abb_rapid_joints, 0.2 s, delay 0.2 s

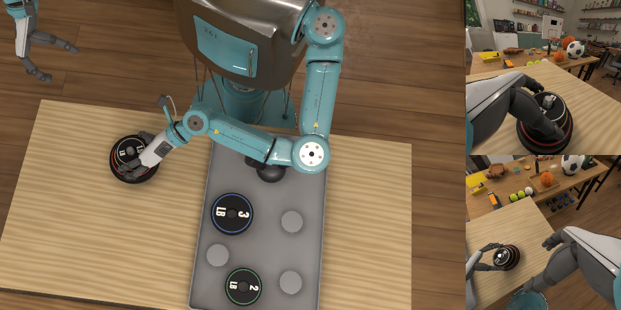R joints 101 60 -52 104 98 -103 92, 476 -258 293, -15 65 -74, 74 -42 -52, 85, tips 15 -3 124, 21 96 126, 4 97 126. L joints 79 26 -81 112 27 -60 117, 529 -62 87, 9 -71 -69, -99 -13 0, 95, tips 15 7 124, 21 -101 126, 4 -105 125. Torso joints 251. Base. Camera 810 378 1313, -31 -16 -94, -49 87 1
T_ROB_R: MoveAbsJ [101.3,60.2,-51.7,103.6,98.1,-103.1,92.5], vmax, fine, tool0;
T_ROB_R: g_MoveTo 84.8;
T_ROB_R: Set_thumb [15.2,-3.3,124.4];
T_ROB_R: Set_index [20.8,96.0,125.9];
T_ROB_R: Set_middle [4.5,96.9,125.6];
T_ROB_L: MoveAbsJ [78.5,25.9,-80.8,112.2,27.0,-60.3,117.3], vmax, fine, tool0;
T_ROB_L: g_MoveTo 95.0;
T_ROB_L: Set_thumb [14.8,7.3,124.4];
T_ROB_L: Set_index [20.9,-100.7,125.6];
T_ROB_L: Set_middle [3.6,-104.8,125.0];
Set_torso [250.6];
Set_base [0.0,0.0,0.0];

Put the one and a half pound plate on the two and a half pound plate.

T_ROB_R: g_MoveTo 84.3;
T_ROB_R: Set_thumb [14.6,-3.3,124.2];
T_ROB_R: Set_index [20.8,96.0,126.0];
T_ROB_R: Set_middle [4.3,96.6,125.7];
T_ROB_L: MoveAbsJ [79.7,25.9,-80.2,112.3,29.8,-61.7,116.9], vmax, fine, tool0;
T_ROB_L: g_MoveTo 92.9;
T_ROB_L: Set_thumb [14.9,7.2,124.4];
T_ROB_L: Set_index [21.4,-100.9,125.4];
T_ROB_L: Set_middle [3.7,-100.5,125.9];
Set_base [-0.1,0.0,0.0];
